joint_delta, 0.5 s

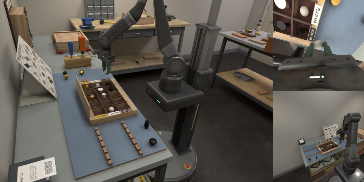R joints 23 31 100 0 49 -45, 417 -223 94, 0 0 -100, 37 -93 0, 34. Torso joints 476. Base. Camera 781 896 660, -40 -75 -52, -90 44 6

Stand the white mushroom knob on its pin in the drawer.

R333488520504492571466 B500500500
